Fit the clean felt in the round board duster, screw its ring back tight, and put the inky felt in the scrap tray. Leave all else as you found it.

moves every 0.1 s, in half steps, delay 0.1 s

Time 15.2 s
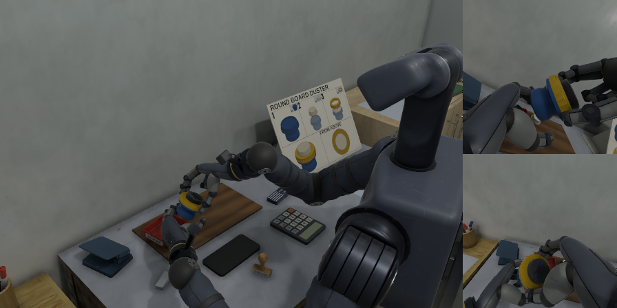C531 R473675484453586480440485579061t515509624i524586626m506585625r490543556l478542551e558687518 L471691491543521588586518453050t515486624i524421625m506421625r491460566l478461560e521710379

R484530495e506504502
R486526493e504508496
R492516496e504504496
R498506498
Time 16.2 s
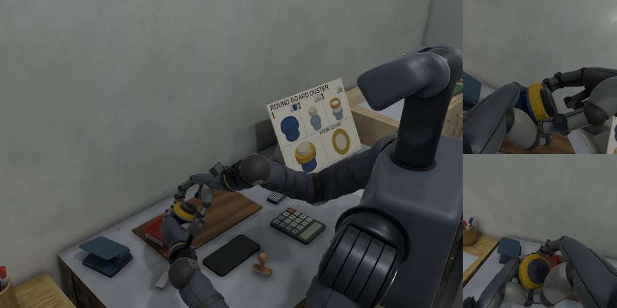C531 R470681483453586480440485579060t515509624i523585626m505584625r490543556l478542551e559688518 L471691491543521588586518453042t515482624i524425625m506425625r491460566l478461560e521710379

Ri498477497m500478494 Lt500496500i500505500m500505500
Lt500496500i500505500m500505500
Lt500496500i500505500m500505500
Lt500496500i500505500m500505500
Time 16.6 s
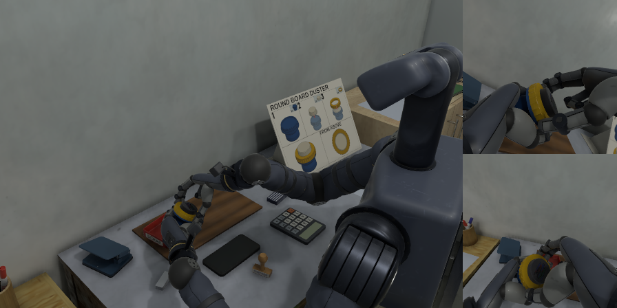C531 R470681483453586480440485579060t515509625i523585626m505584625r490543556l478542551e559688518 L471691491543521588586518453033t515478624i524430625m506430625r491460566l478461560e521710379

Lt500496500i500505500m500505500
Lt500496500i500505500m500505500
Lt500496500i500505500m500505500
Lt500495500i500499500m500505500
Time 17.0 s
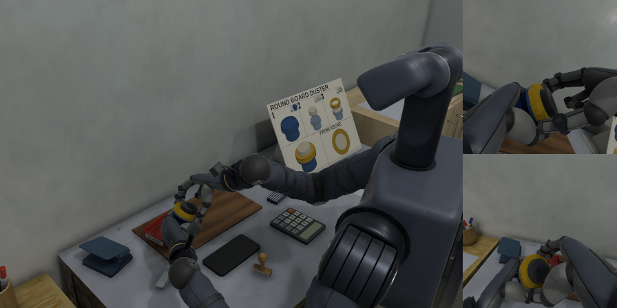C531 R470681483453586480440485579060t515509625i523585626m505584625r490543556l478542551e559688518 L471691491543521588586518453023t515473624i524436626m506436625r491460566l478461560e521710379

Lt499495500i500498500m500505500
Lt499495500m500505500
Lt500495500m500505500
Lt500495500m500505500
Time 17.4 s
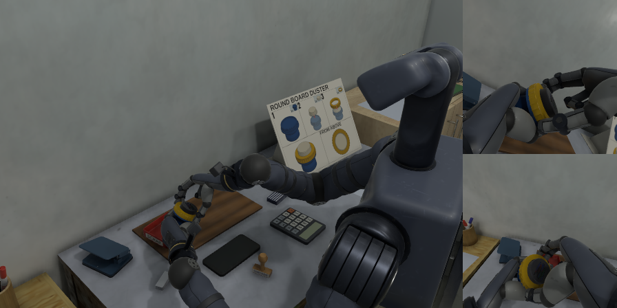C531 R470681483453586480440485579060t515509625i523585626m505584625r490543556l478542551e559688518 L471691491543521588586518453013t515467624i524435626m506443625r491460566l478461560e521710379

Lt500495500m500505500
Lt500495500m500499500
Lt501490497i499506499m500504498r500500499
Lt503476489i498514496m499512493r500500497l501500498
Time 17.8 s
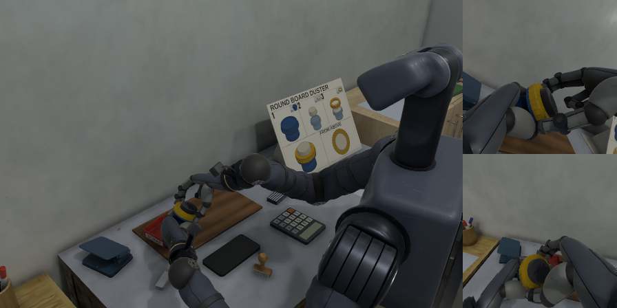C531 R470681483453586480440485579060t515509625i523585626m505584625r490543556l478542551e559688518 L471691491544521588586518453009t515464625i524435626m506445626r491460566l478461560e521710379

Rt503544488 Lt504468483i497518493m499517490
R500498500504492502500 L502500500498504500500t503478490i498512496m499511494r500500497l501500497
R500498500512480507500 L502500498496506498500t501483492i499508497m500508496r499500497
R500500500521462511500 L502500496492512498500t501480490i499509497m501507496l501500497
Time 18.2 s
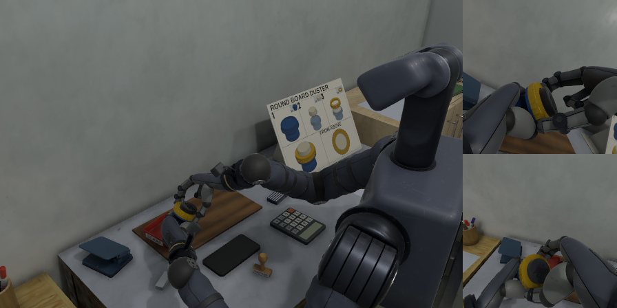C531 R470681483452586480435481574060t518509625i522585625m505583625r490543556l478542551e560688520 L471691490545522587585517451000t516454621i523443623m504454621r490460562l479461557e520710379

R502498502531444514500t498545487m501479495 L504500496490518495500t502476487i498512496m501507497r500500497
R502498502541424516500e557462585 L506500496488522495500t502474485i498512495m499509495l500500498
R500502502549410521500 L506500494486526495500r500499497l500500498
R502502502551406521500 L506500494484528493500t500478489i499509497m499507497l500500498
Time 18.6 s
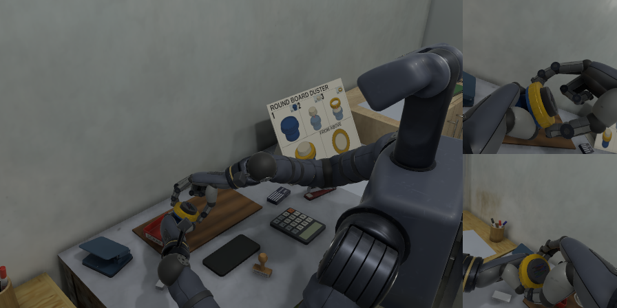C531 R470681483453586480412457522060t515509624i523585625m505584625r490543556l478542551e571681537 L473692489559527576577510437000t517454620i523444622m506454621r490460559l479461554e511707378

R502502500549408521500e533396584 L506498494484526493500t501475487i498510497m499508496r500499498l500499498
R502500502541420518500 L502498492488522495500t499481491i498507498m499505498r500499498
R502500504529442514500 L502498494492518498500t499483492i498506498m499504498l500499499
R500502502521456509500 L500498496492514498500t500480490i499509497m500505498r499499499l500499499
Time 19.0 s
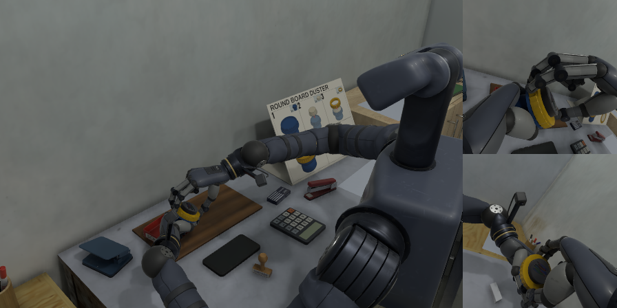C531 R470681483453586480425449458060t513510624i523585626m506585625r490543556l478542551e575660551 L475692487572530563566500424000t516454620i522444623m505454621r490458557l479460552e504702379

R500502502521458509500 L500498496492512498500t501476487i499511495m500507496r499499499l500499499
R500502504521460509500e483440509 L500498496494510498500t499482492i499508497m500504498l500499499
R500502504523460509500e484484497 L500498496494512498500t499485494i499505498m500502499r500499499
R500502502525456510500 L500500494492512498500t500483492i498507498m501503499
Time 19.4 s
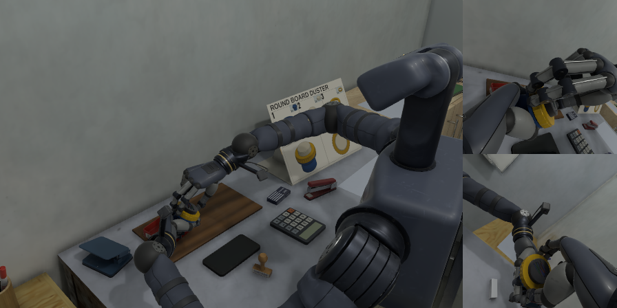C531 R470681483453586480442453433060t513510624i524586625m506585625r490543556l478542551e573648553 L475692487577531556560496420000t516454620i523444622m505455621r490458556l478459551e501700380

R500502502525454510500t504543488m500477494 L500500494492512500500t500479489i498509497m500505497
R500500500525452510500 L500500494492514498500t500476487i498512496m500508496
R500500500531442512500 L502498494492516498500t500476487i498513495
R500502500543422517500 L502500492488522495500m500507496
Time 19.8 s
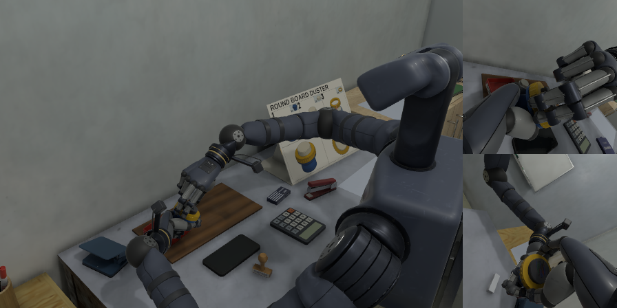C531 R470680483453586480474465410060t513510624i523586625m506585625r490543556l478542551e568652550 L476692485583532545551489414000t516453620i523444622m504455621r490457555l478458551e496697382

R500502500551408519500e424474460 L503500490484526493500t500479489i498510496m501504497
R500500500553404521500 L501498490484528495500t500478488i498510496m501505497
R502500498555402521500t505543488 L501496490486528495500t500476488i498511496
R502500498555402521500e427444448 L503496490486528495500t499476487
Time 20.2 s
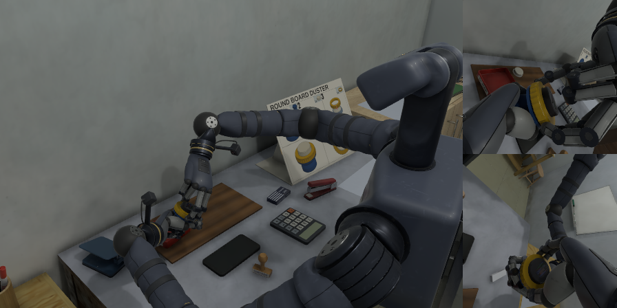C531 R470680483453586480550508414060t513510624i523585625m505585625r490543556l478542551e550646539 L477692482592532521530476408000t516453620i523444622m506454621r490457555l478458551e488690389

R502500498555404521500 L500496492484528495500t499479490i498510497m499505498
R502500500555404521500 L498496492484528495500t499478488i497510496m499505497
R502500500553406519500e460450458 L500496492486526495500t499476487i497511495m500507496
R502500498551410519500t506544488 L500496492486526495500i497512495
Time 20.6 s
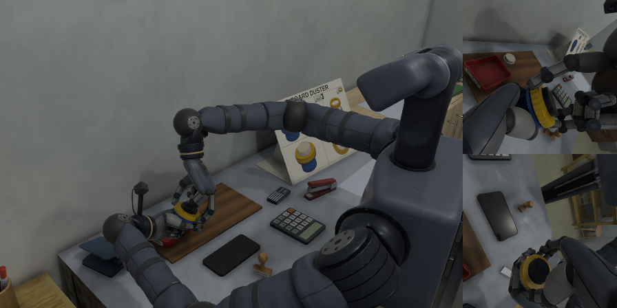C531 R470680483452586480586540468060t513510624i523585626m505585625r490543556l478542551e541637532 L477692480596529501511466407000t515453619i523444622m504456620r490457555l478458551e484684395

R502498498543422517500 L498496492488522495500t500477488m501505497
R502500498531442512500 L498498494492516498500t499483492i499509497m502502499
R502500500520464507500 L498498496494510500500t498486494i500508497m501500500e489476513
R502500500510484503500 Lt498482491i499510496m500503499
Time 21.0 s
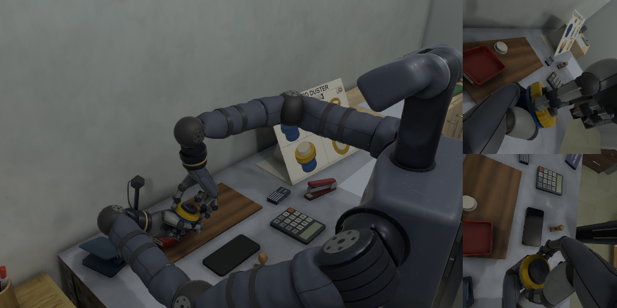C531 R471680482453586480581551529060t514509624i523585625m505584625r490543556l478542551e537629526 L477691478596524484495458410000t516453620i523444622m506454621r490457555l478458551e480676403

Lt498478489i498511496m499505498
Lt499477488i498511496m500506497
L500500500
R502502502498502500500t502524497i499489499m500489498 Lt499477488i497512495
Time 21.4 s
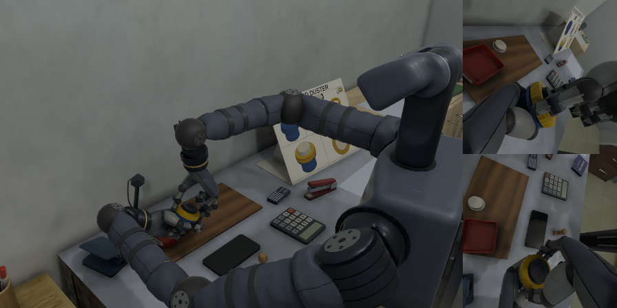C531 R471680482453586481580551532060t514509624i523585625m505584625r490543556l478542551e536628526 L477691478595525483495457410000t517453620i524445622m507454621r490457555l478458551e480676403

R502504502498506500500t501500500i500501500m500500501
R502504500492514498500t500499500i500502500m500502500 L500498502504496500500
R500502500486524495500t501498500i500503500m500503500 L500498502506492502500
R500502498475542490500t501498500i500504500m500504500 L500500502508486504500
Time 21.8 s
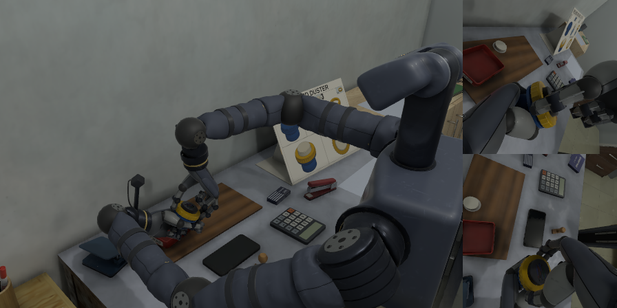C531 R471680482452586481582551525065t513505624i523586625m505585625r490543556l478542551e537629527 L477691478596525485496458409000t517453620i522444622m506454621r490457555l478458551e480676403

R500500498463564486500t502492499i500508500m500508500r500499502l500499501e511522517 L500502504512480505500t497477488m499505498
R500498498455580483500t502494500i500506500m501506500r500497503l501497503 L500504506514476505500
R498496500449590481500t501497500i500502500m501502500r500498506l501498505 L500502508514474507500t494483492i499509497m499502500
R500498500445594479500t500502501i500498500r500499504 L501500510514472507500t493488495i499507498m499499502
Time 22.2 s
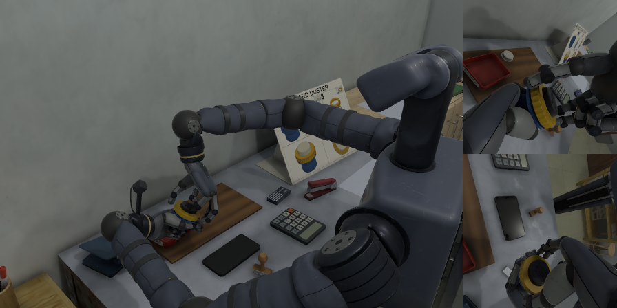C531 R470680482452586481583537458080t515498624i523593625m506592625r490540559l479539554e541637532 L477692480595530504514467407000t517453620i523444622m506454621r490457555l478458551e483684394

R500498500445594479500l500500502e551548547 L501502510516472507500
R500498500447594481500t500503500r500500502l500500502 L500502508516472507500m500500501
R498498500447594481500r500500502 L500500508516474505500
R500500500445594481500t500501500r500500502e577546549 L500500508516474505500
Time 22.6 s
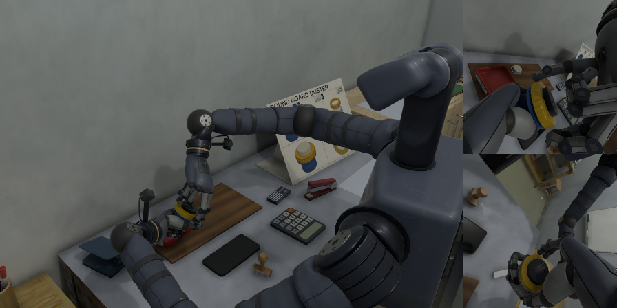C531 R470680482452586481534498406074t515502624i523591626m506591626r490540563l478539557e553648542 L477692483591533527535479409000t516454620i523444622m505454622r490457555l478458551e489691386

R500498500445596481500r500500502l500500502 L498500508516472507500
R500496500451586483500r500500502 L498500506514474507500
R502496498461566488500r500500502e552496529 L500498504512480505500
R500500498469554490500l501500501 L500500504510484503500
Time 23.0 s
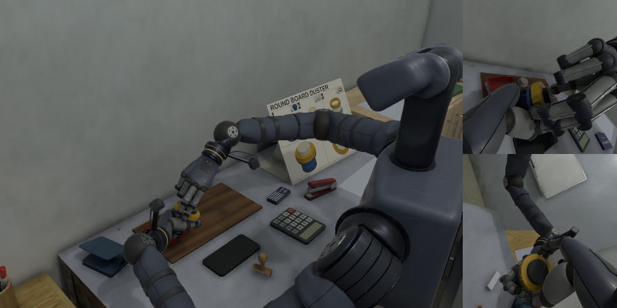C531 R470680482452586481476467409074t515502624i523591626m506591626r490540565l478539559e565652549 L476692485583533545551489414000t516454620i523444622m505454622r490457555l478458551e494696381

R498500500471550490500e529466522 L498500504508486502500
R500500500475544490500 L498500504506488502500
R502498500478538493500e509464511 L500500502506490502500
R504500496480532493500 L500498502506490502500
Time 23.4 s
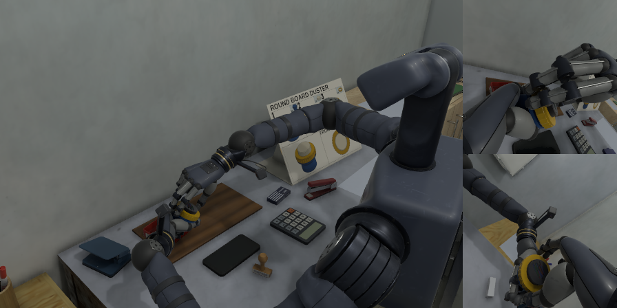C531 R470680483451585481442452434074t515502624i523591626m506591626r490540566l479539559e571644553 L475692486577532556560496420000t516454620i523444622m505454622r490457555l478458551e499699379

R502498496480532493500 L500498502506490502500t493487494
R500500500480534493500 L498500504506490502500
R500500502479538491500 L498500504506490502500
R500500500469556486500 L498498504508484504500
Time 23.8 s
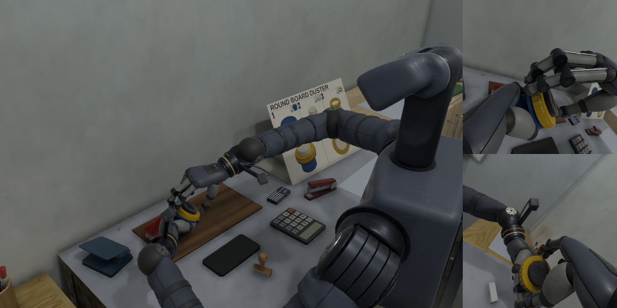C531 R470680482452585480427448455074t515502624i523591626m506591626r490540566l479539559e574652552 L474692487572530562565500424000t515454620i523444622m505454622r490457555l478458551e501701378

R498500500457578483500 L496498504512478507500
R500500502449590481500e476604430 L496498506514474507500
R500498504447594479500 L496498506516474505500
R500500502451590479500 L496498504516474505500t492488495
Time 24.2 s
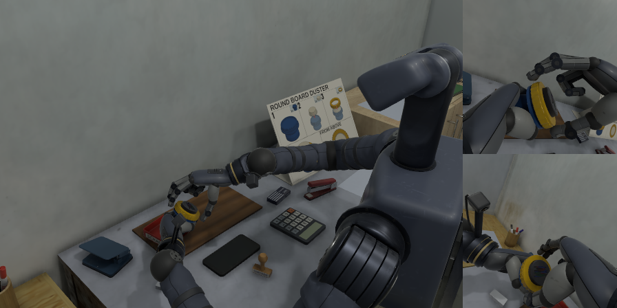C531 R470680483452585479414459530074t515502624i523591626m506591626r490540566l479539559e570678537 L473692489558526577578511438000t515454620i523444622m505454622r490457555l478458551e510706376

R502502498455582481500 L494498504514476507500
R502500498465566484500e446524431 L496498504510482505500
R502500498477546489500 L498500502506486502500
R500500498488524493500 L500498502504492502500
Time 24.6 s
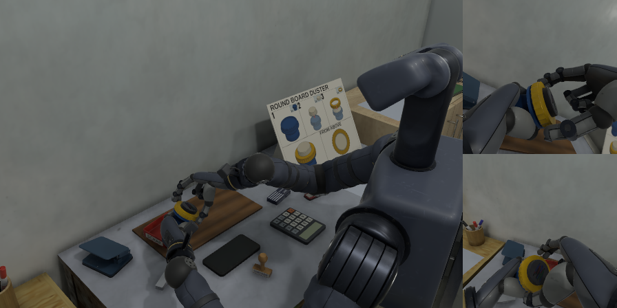C531 R470680483451585480438482576074t515502624i523591626m506591626r490540566l479539559e559685523 L471691490545522587586518452000t515454620i523444622m505454622r490457555l478458551e518709376

R500502498496508496500
hold
L500500500
Rt500503500i500497500m500497500
R500500498502498500500t500505500i500496500m500495500
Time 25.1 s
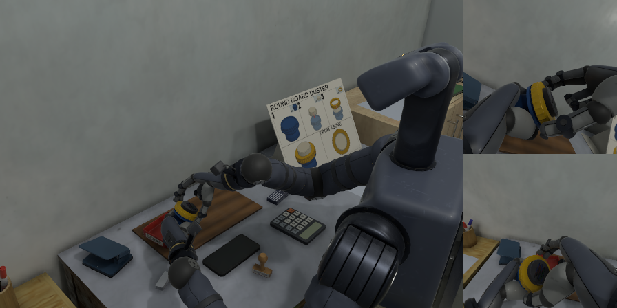C531 R470680483452585480441485579074t515502624i523591626m506591626r490540566l479539559e558686521 L471691490544521587586519453000t515454620i523444622m505454622r490457555l478458551e518709377

R500500498502494502500i500496500
R500500500506488502500t500504500i500496500m500495500 L502500500498504498500
R502500502512480505500t500499500i500496500m500495500 L502500498496508498500
R500498500523460509500i500496500m500499500 L502500496492512498500
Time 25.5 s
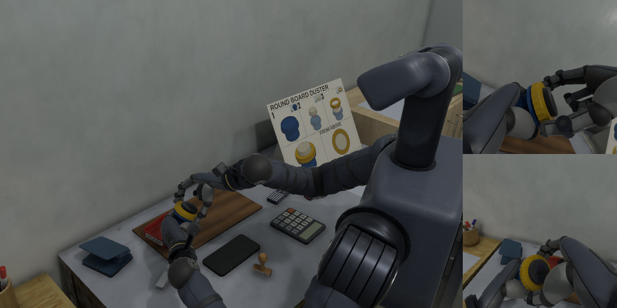C531 R470680483452585480436481574065t515506624i523586625m506586626r490540566l479539559e560685524 L472691490546521586585517451000t515454620i523444622m505454622r490457555l478458551e517709376

R500500498533442514500t500505500i500498500m500498499e548474567 L504502496490516497500
R502500500543424519500t501524498i500491500m500491498r500500498l500500498 L506502496488522495500t492484492i499509496m500502499
R504500500551410521500t502539493i499482498m500482496r500500497 L506502496484526493500t493480490i498511495m500504498
R504500498555404521500t503544490i499478497m499479495l501500497 L506500494484528493500t493481490
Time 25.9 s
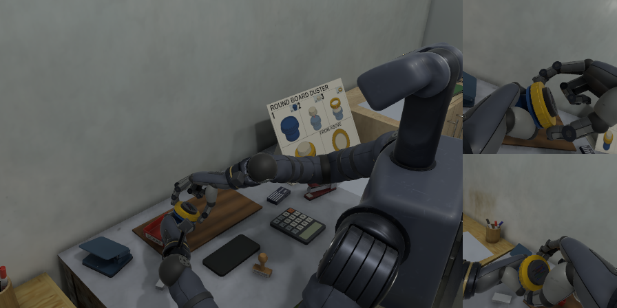C531 R470680483452586481414458528062t516508624i523585626m506584625r490541565l479539558e571676540 L473692489558526577578510438000t515454620i523445622m505454621r490457555l478458551e509705376

R502500498553406521500t503544489i498475496m499476494r500500497e530390578 L504500494484528493500t492488495i499506498m500500501
R502498500537428516500r500500497l501501497 L502500494488522495500t492485492i499508497m500502499
R502496500521454511500 L500498496492514498500t493481490i499510496m500504498
R502498500516468507500r500500497l500500498 L500498496494508500500t494477488i498511495m500505497
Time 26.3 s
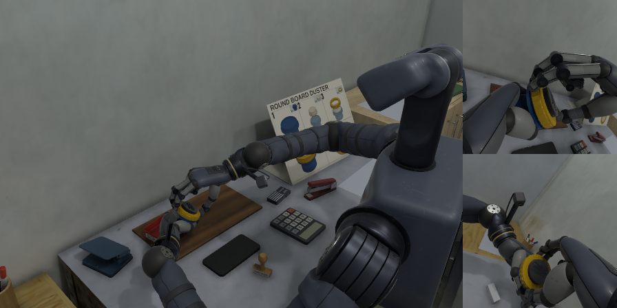C531 R471680483451585481424448461060t515509625i523585625m505584625r490540561l479540555e575657552 L475692487571530563566501425000t515454620i523445622m505454621r490457555l478458551e502701377

R502498500516470507500l500500498 L500498498494508498500
R502500498518470507500r500501497l500500498 L500500498494508498500i498510496
R500500500518470505500 L500500498496508498500
R500500502518472505500e486448501 L500498496496510498500
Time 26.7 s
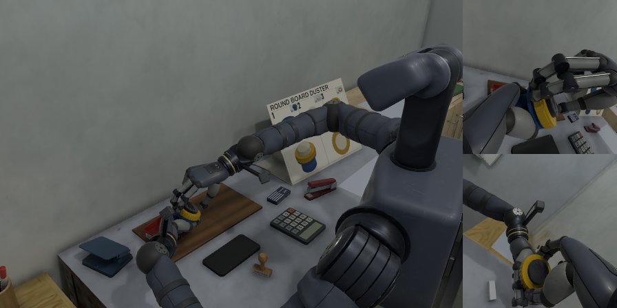C531 R471680482451585481438451439060t515509625i523585625m505584625r490541558l479540553e572640554 L475693487575532558562497421000t516454620i524446621m506454621r490457555l478458551e499700378

R500498502518472507500r499501498l500501499e492506496 L500498496496510498500
R502502500518468507500 L500500496494510498500
R502502500518466507500e497556490 L500500498494508498500i497509497
R502500500518468505500e491556485 L500498496496508498500
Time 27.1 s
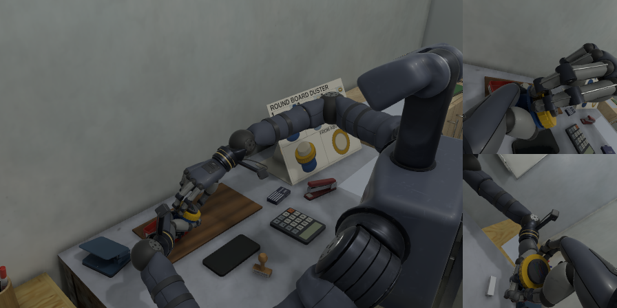C531 R471679483450585482456457421060t516509625i523585625m505583625r490542556l479541552e570645553 L476692486580532551556493417000t516454620i524446621m506454621r490457555l478458551e496697380

R502500498518468505500r500501499l500501499e487548483 L500498496496510498500t493480489i497508497m499504498
R502500500523458509500 L498498496494512498500t493478488i498511495m499505497
R502502502537434514500 L500500494490518495500i498511495
R500500500549414519500 L500500492486526493500
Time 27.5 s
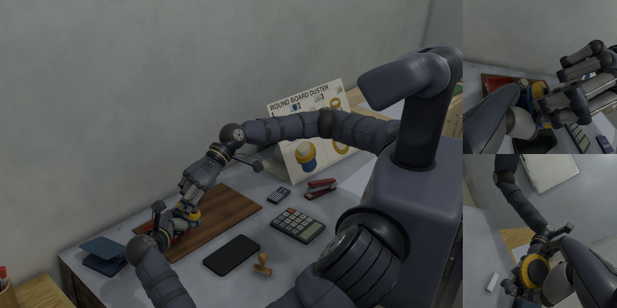C531 R471680483451585481486471406060t516509625i523585625m505584625r490543556l478542551e564652548 L476693485584533542548488413000t516454620i524446621m506454621r490457555l478458551e493695382

R498498500555406521500 L499498490484528493500i497509496
R500498500557404521500 L499498490484528493500
R502498500557404519500e429444452 L501498490484528495500
R504498500555404519500 L503496490486528495500i498511496
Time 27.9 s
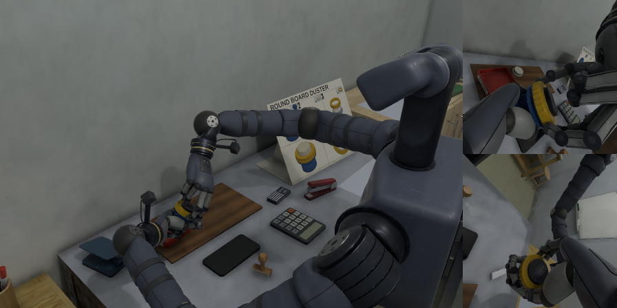C531 R470680483450585481546507412060t515509625i523585625m505583625r490543556l478542551e552647541 L477692483592532523531477408000t516453620i523445621m506454621r490457555l478458551e488689387

R502498500555404519500t502544488m501478494e447440453 L501496490486528493500
R502498502555406519500e458434460 L500498492484528493500
R502498502553410519500 L498496492486528495500
R502498502545420517500 L498498492488524495500
